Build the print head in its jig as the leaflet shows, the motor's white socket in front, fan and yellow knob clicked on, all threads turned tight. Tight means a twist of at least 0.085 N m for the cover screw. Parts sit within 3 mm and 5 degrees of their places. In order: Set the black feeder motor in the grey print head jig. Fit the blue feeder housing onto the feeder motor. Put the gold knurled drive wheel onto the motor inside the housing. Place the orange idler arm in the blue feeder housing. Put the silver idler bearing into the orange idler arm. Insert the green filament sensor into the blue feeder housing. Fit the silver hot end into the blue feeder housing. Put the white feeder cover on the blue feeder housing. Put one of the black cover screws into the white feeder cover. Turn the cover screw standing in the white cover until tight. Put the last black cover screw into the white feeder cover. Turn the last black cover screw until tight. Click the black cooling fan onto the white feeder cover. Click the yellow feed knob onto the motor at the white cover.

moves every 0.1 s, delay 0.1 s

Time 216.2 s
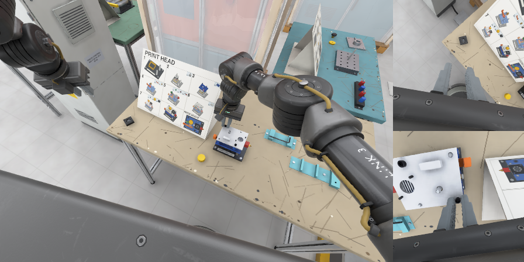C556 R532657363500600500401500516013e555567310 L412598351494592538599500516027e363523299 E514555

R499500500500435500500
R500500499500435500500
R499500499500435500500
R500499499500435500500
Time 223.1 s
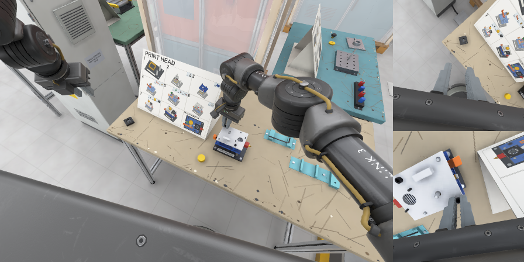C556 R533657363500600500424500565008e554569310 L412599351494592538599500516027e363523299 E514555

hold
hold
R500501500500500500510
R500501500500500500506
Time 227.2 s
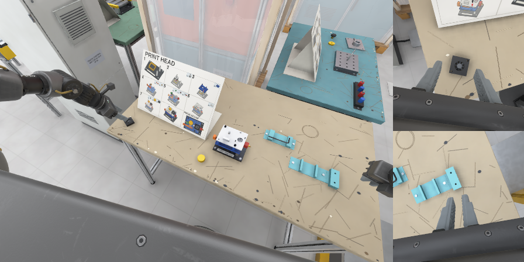C556 R637637295523592531580500439014e659547233 L411666385536590526559500419060e376563318 E514555

R500500500500500500500
hold
hold
hold
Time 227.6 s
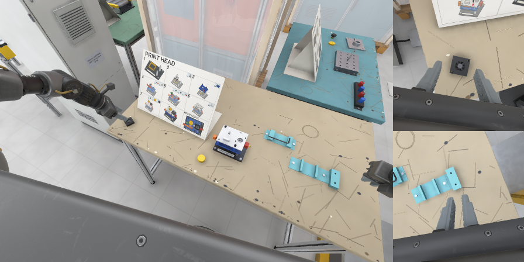C556 R637637295523592531580500439014e659547233 L411666385536590526559500419060e376563318 E514555

L505508500
L510517500500501499500
L510525500
L504526500
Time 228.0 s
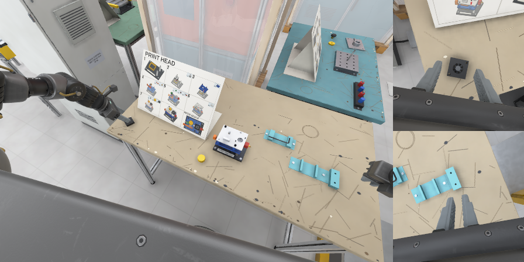C556 R637637295523592531580500439014e659547233 L413670385536589526559500419060e377565319 E514555

L501523499
L499518499
L500510499
hold
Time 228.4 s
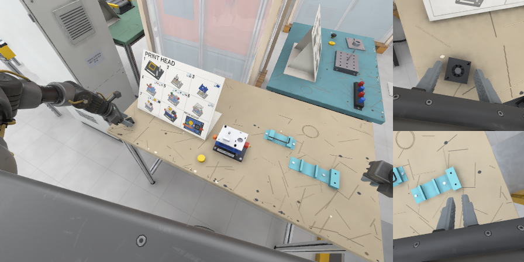C556 R637637295523592531580500439014e659547233 L414678385537589526558500419060e381572321 E514555

R500500500
hold
L499500500500500500460
L499500500500500500460
L500500500500500500460
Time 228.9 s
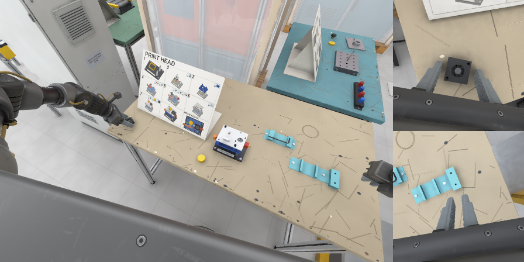C556 R637637295523592531580500439014e659547233 L414678385537589526559500419050e381572321 E514555

L500500500500500500460
L500500500500500500490
L500500500500500500490
L500500500500500500490
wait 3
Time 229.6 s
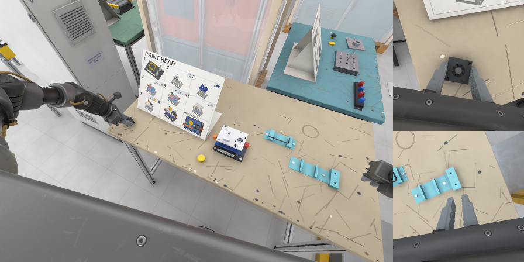C556 R637637295523592531580500439014e659547233 L414679385537589526559500419041e381572321 E514555

hold
L500495500
L503489499
L514482496500498500500
L530479491500497500500
L547480485499495501500
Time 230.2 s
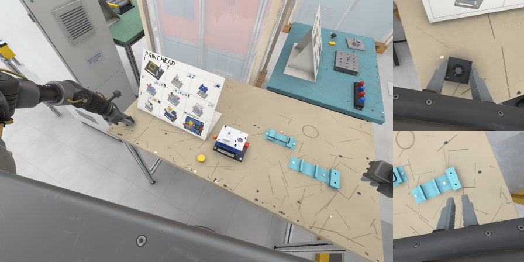C556 R637637295523592531580500439014e659547233 L417674384536589527560500420041e379568320 E514555

L560483482499494501500
L565486481499494500500
L567486480500494500500
L566486480500493500500e524498518
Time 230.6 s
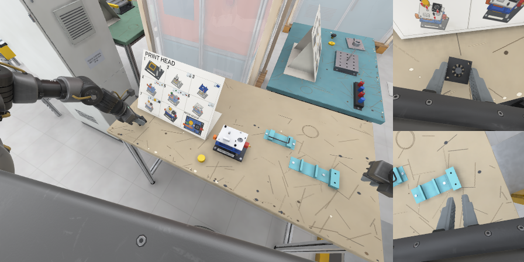C556 R637637295523592531580500439014e659547233 L439668378533590529566500425041e382566323 E514555

L567486480500493500500e530499521
L566487480499493500500e536499523
L567486480499494500500e541501523
L566486480500494500500e550499524
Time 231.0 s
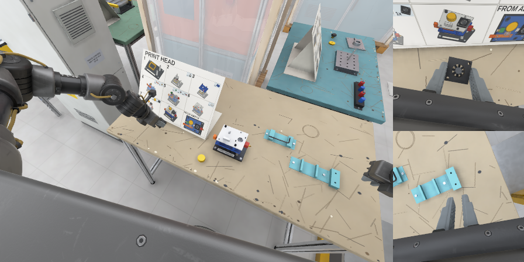C556 R637637295524592531580500439014e659546233 L461663371531590531572500430041e391565329 E514555

L565486480500493500500
L566486480500493500500
L566486480500493500500
L566486480500493500500
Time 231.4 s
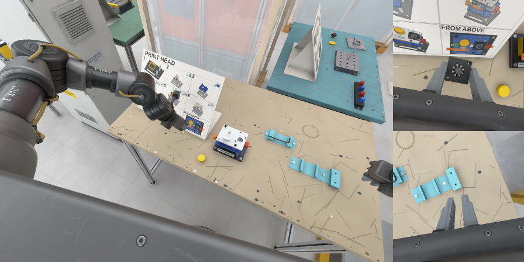C556 R637637295524592531580500439014e659546233 L489657362528590534578499438041e418565340 E514555

L566487479500493500500
L565487480500493500500e577495504
L566486480501493500500
L566485480501493500500
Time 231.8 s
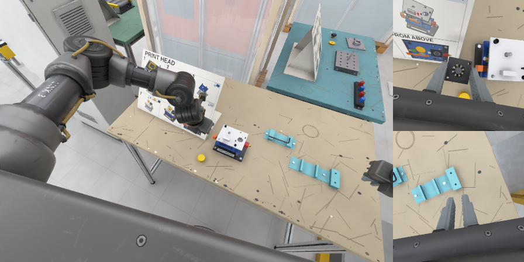C556 R637637295524592531580500439014e659546233 L515652355525590536584499445041e446564342 E514555

L565486479501493500500
L564489480501493500500
L558495482501494500500
L539508487500496499500
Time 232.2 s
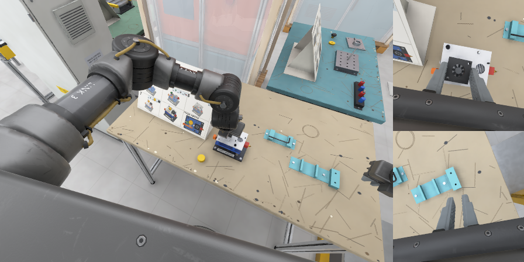C556 R637637295523592531580500439014e659546233 L539647348521589540588500453041e473563336 E514555

L518519494
L502518500
L498508501
hold
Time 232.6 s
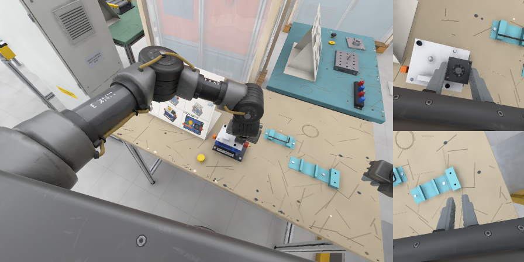C556 R637637295523592531580500439014e658546233 L547652345520589540590499456041e478567333 E514555

hold
hold
hold
L500501501
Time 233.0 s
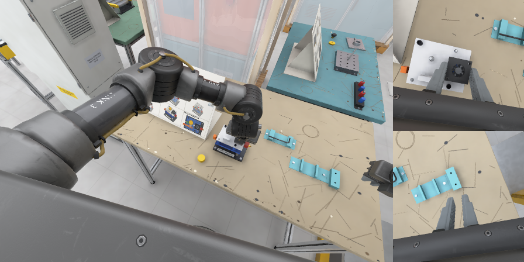C556 R637637295523592531580500439014e659546233 L547652345521589540590499455041e478567334 E514555

L500502501
L500504500
L500506499
L500506499
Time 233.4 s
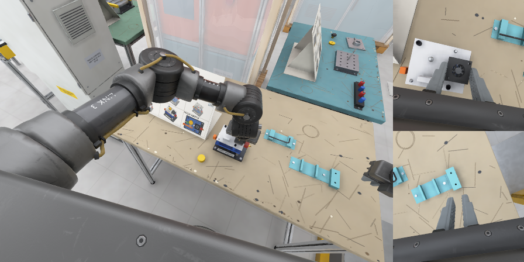C556 R637637295523592531580500439014e659546233 L547653345521589540590499455041e478568333 E514555

L500506500
L500508500
L500511500500500500500
L500511500
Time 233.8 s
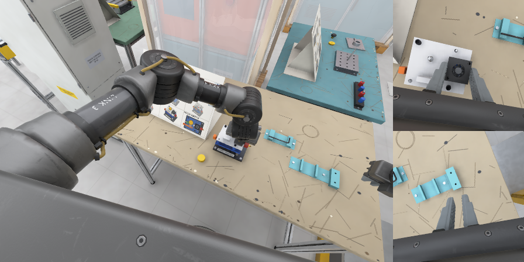C556 R637637295523592531580500439014e659547233 L547655346520589540590500456041e479569333 E514555

L500510500
L500511500
hold
hold
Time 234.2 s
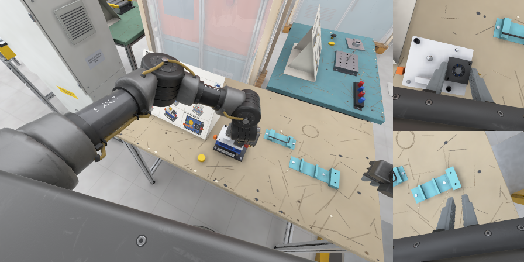C556 R637637295524592531580500439014e659547234 L548656346521589541590500456041e479570333 E514555

hold
L500504500
L500499500
L500498500
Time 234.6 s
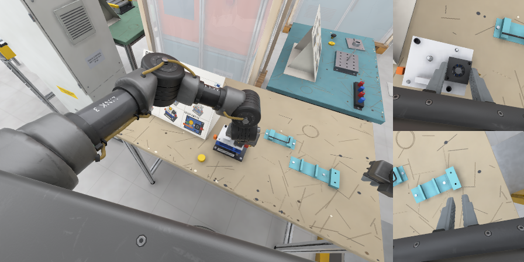C556 R637637295524592531580500439014e659547233 L547656346521589541590500456041e478570333 E514555

hold
hold
hold
hold
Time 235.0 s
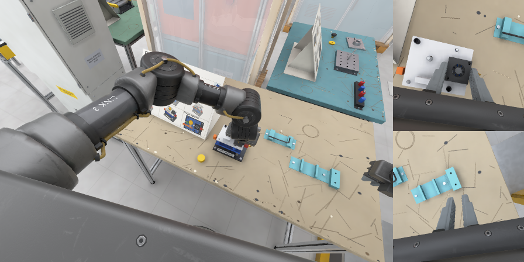C556 R637637295523592531580500439014e659546233 L547656345520589540590500456041e478570333 E514555

L500499500500500500513
hold
L500500499
hold
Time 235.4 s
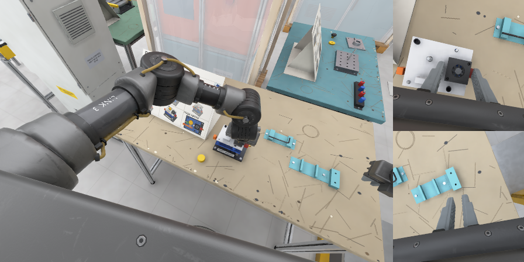C556 R637637295523592531580500439014e659546233 L547656345520589540590499456054e478570333 E514555

hold
hold
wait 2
L500494500
L498487500
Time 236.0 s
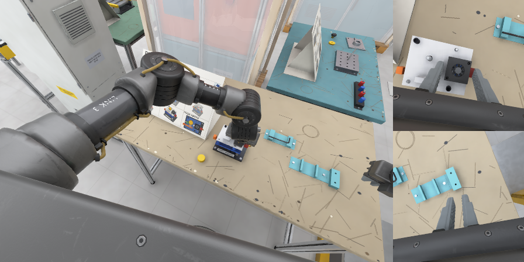C556 R637637295523592531580500439014e659546233 L547656345520589540590500456054e478570333 E514555

L489480498500502500500e492483507
L477481494499503501500
L459492489499506501500
L445506485499508501500
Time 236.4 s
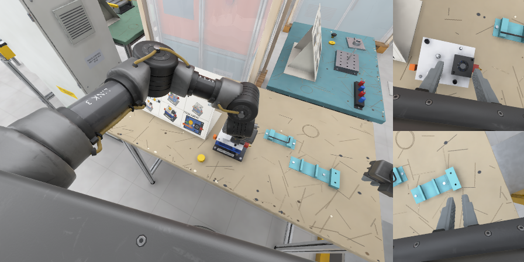C556 R637637295523592531580500439014e658546233 L540649343521590539588500452054e471564337 E514555

L435516482499509501500
L435519482499509501500
L438521482499508501500
L445524484498508501500
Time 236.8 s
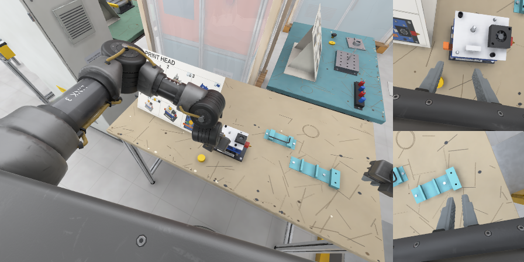C556 R637637295523592531580500439014e659546233 L516655336525590536582500442054e450569341 E514555

L463527489
L482527495
L495520498
hold
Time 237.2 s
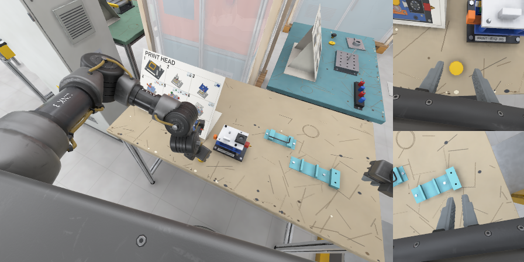C556 R637636295524592531580500439014e659546233 L506664333526591533579500439054e439575340 E514555

hold
hold
hold
hold
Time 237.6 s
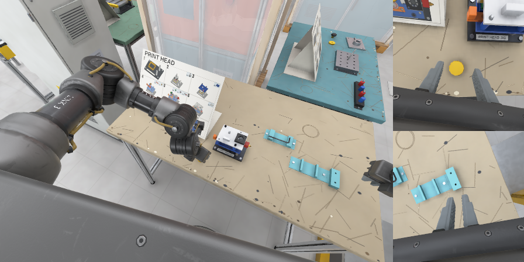C556 R637637295523592531580500439014e659546233 L506665333526591533579500439054e437577340 E514555

L501509501
L502518501e500510497
L501525501
L500525501501501500500
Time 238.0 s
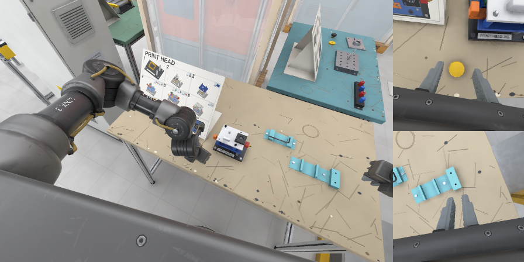C556 R637637295523592531580500439014e659546233 L506671334526591533579500439054e437580339 E514555

L500522501
L500517500
L500509500
hold
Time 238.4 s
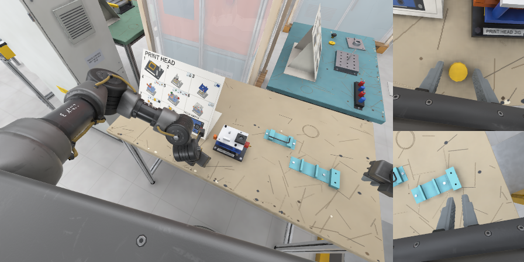C556 R637637295523592531580500439014e659546233 L506678334526591533579500438054e437585337 E514555

hold
hold
L500500500500500500460
L500500500500500500460
L500500500500500500460
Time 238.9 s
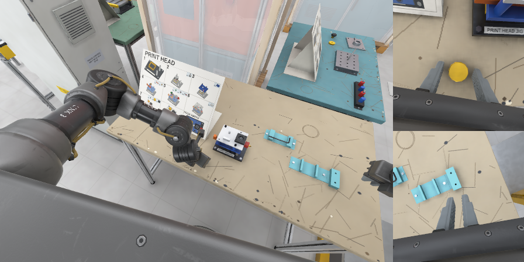C556 R637637295523592531580500439014e659546233 L506678334526591534579500438038e437585337 E514555

L500499500500500500462
hold
hold
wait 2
L500495499
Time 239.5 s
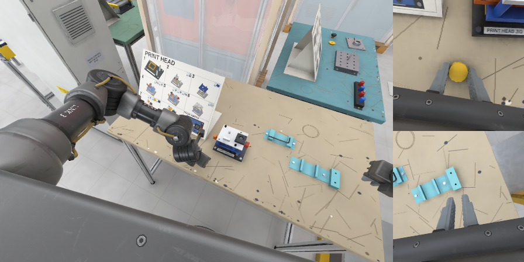C556 R637637295523592531580500439014e659546233 L506678334526591534579500438034e437585337 E514555

L500489499
L500476500
L500464501
L504453503500499500500
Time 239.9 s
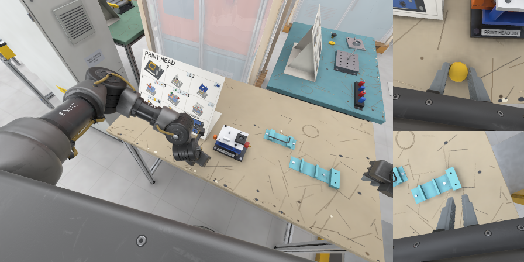C556 R637637295523592531580500439014e659546233 L506672334526590534578500438034e437580339 E514555

L510450507499498500500e517459511
L522453515500496500500
L534461522500494501500
L544475528500492501500
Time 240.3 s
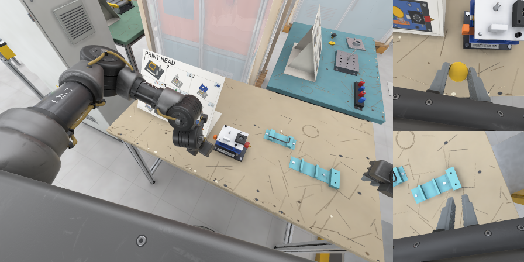C556 R637637295524592531580500439014e659546233 L512654338526590534580500441034e446566342 E514555

L548485532500492501500
L549492533500492500500
L546495531501492499500
L533503522501494499500
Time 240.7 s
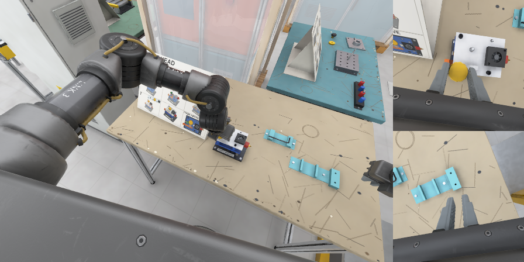C556 R637637295523592531580500439014e659546233 L529648350521591536586501449034e462563340 E514555

L519511513
L507511505501499500500
hold
hold
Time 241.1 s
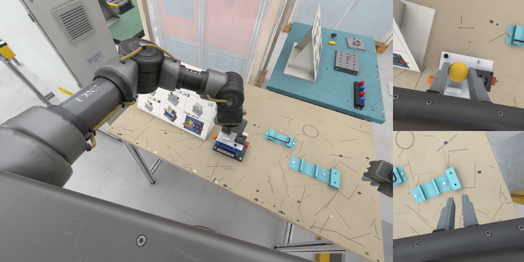C556 R637637295523592531580500439014e658546233 L536651354519591538588501453034e467565338 E514555

hold
hold
L499502500
L499503500499500500500
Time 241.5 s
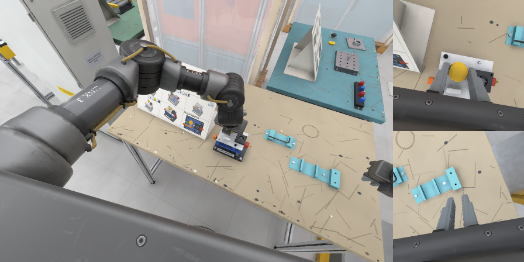C556 R637637295523592531580500439014e659546233 L537651354519590538588501453034e467565338 E514555

L498505500
L499505500
L499507500
L500507500
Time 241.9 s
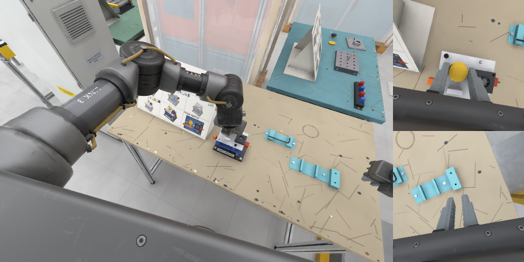C556 R637637295523592531580500439014e659546233 L536653355519591537588500453034e467566338 E514555

L500508500
L500508500
L500508500
L499510500
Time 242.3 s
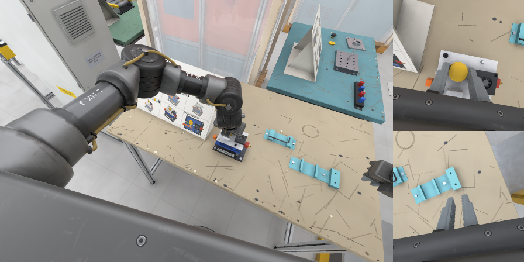C556 R637637295523592531580500439014e659547233 L536655355519591538589500453034e467568338 E514555

hold
L499510500
hold
hold
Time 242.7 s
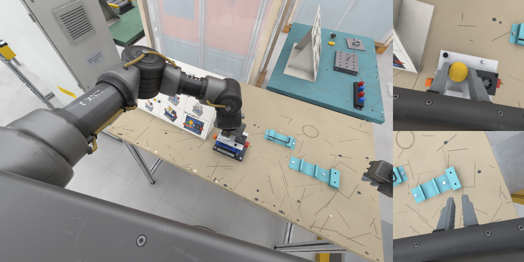C556 R637637295523592531580500439014e659547234 L537656355520590539589500453034e467569338 E514555

hold
L499504500
L499499500
L499498500
hold
